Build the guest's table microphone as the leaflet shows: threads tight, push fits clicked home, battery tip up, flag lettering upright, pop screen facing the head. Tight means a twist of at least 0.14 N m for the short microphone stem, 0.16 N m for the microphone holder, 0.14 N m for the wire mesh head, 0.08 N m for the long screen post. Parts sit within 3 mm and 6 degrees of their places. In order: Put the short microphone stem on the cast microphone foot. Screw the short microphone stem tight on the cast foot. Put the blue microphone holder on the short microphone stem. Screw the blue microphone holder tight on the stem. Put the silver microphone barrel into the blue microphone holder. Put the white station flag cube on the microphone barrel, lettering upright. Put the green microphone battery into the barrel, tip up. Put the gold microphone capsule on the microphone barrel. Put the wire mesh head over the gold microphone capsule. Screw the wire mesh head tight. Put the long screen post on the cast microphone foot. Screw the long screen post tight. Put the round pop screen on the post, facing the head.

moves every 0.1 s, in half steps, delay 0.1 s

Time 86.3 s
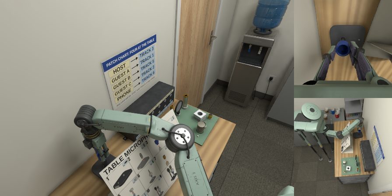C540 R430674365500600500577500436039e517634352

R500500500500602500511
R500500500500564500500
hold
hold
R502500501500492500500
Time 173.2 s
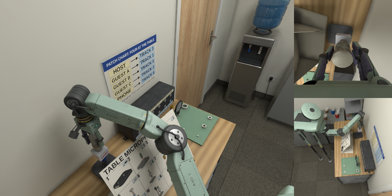C540 R430651365500600500407500537052e509631348

R500500500500392500500e500498500
R500500500500392500500
R500500500500392500500e501498498
R500500500500392500500
R500500500500400500500e501498498
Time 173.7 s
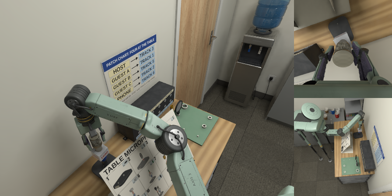C540 R430651365500600500420500440052e509631348

R500500500500438500500
R500500500503476499500
hold
R500500500500500500483
hold
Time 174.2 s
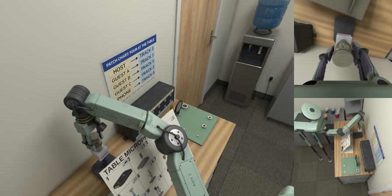C540 R430651365500600501457501410052e509630348

hold
hold
hold
hold
R500500500500508500493
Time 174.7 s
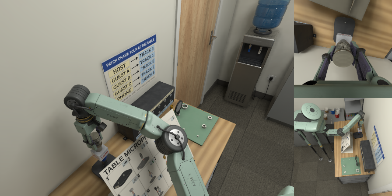C540 R430651365500600500457500410041e509630348

R500500500500546500504
R500500500500586500500
R500500500500606500500
R500500500499608502500
R500500500499608502500
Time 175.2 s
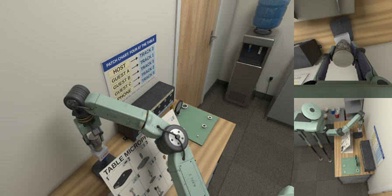C540 R430651365500600500417500444041e510628347

R498500499500608500500
R498502499500608500500
R500502500502608501500
R500502500501606503500
R499500502499608502500e505492496
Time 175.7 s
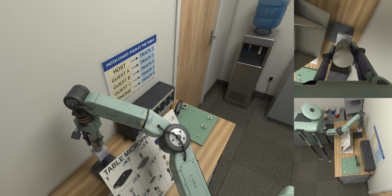C540 R430651365501600500406501533041e511624345

R499500502500608500500
R499500502502606501500e504494498
R500502500502606501500e501504506
R499502502500608500500
R499500502500608500500
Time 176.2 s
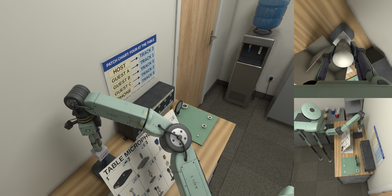C540 R430651365500600500478500598041e512623344

R499500502502606501500e503492495
R499502502502608501500e503500499
R499502502500610500500e500500500
R499502502500610500500e500500500
R499502502500608500500e500500500
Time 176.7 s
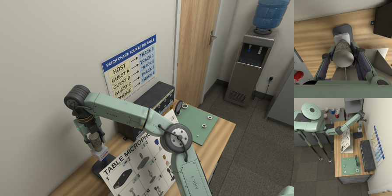C540 R430651365500600500579500561041e512622343

R499500502500606500500e502502501
R500500500500606500500e501502503
R500500500500608500500e502500501
R502500501500608500500e500500500
R500500500500608500500e500500500
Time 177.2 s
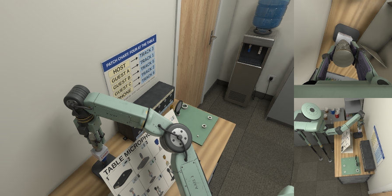C540 R430651365500600500594500465041e512622343

R500500500500606500500e500500500
R500500500500606500500e500500500
R500500500500600500500e500500500
R500500500500562500500
R500500500500524500500
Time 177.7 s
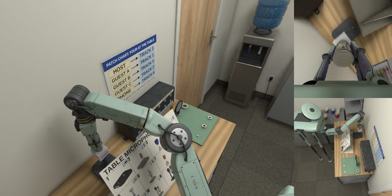C540 R430651365500600500521500402041e512622343

hold
hold
R500500500500500500511
hold
hold
